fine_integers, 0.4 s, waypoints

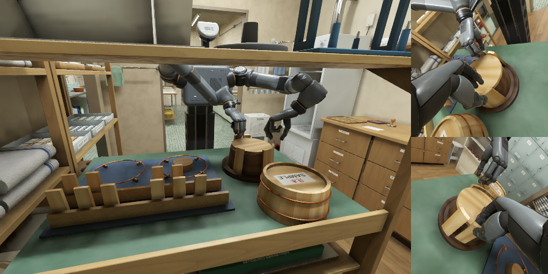R 411 92 942, 5 0 -100, 97 25 5, 6, tips 17 35 123, 24 57 124, 6 57 124, -13 41 58. L 562 208 974, 0 -3 -100, 58 82 -3, 28, tips 16 -25 123, 26 -69 125, 6 -69 125, -13 -40 67. Base. Camera 1245 -277 1227, -92 22 -32, 23 97 1
41090,9239,94249,19052,24499,525,554,1702,3542,12318,2443,5742,12448,560,5749,12422,-1337,4117,5831,56165,20807,97376,9461,29890,-496,2825,1624,-2458,12339,2554,-6921,12495,560,-6944,12455,-1311,-4033,6665,0,0,0

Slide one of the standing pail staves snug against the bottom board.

41072,9415,93867,19163,24635,471,0,1895,5078,11781,2347,4879,12144,560,4984,12055,-1340,4241,5688,56160,20839,97388,9461,29889,-494,2872,1635,-2380,12340,2574,-7001,12498,560,-6963,12456,-1325,-4023,6620,-7,1,4
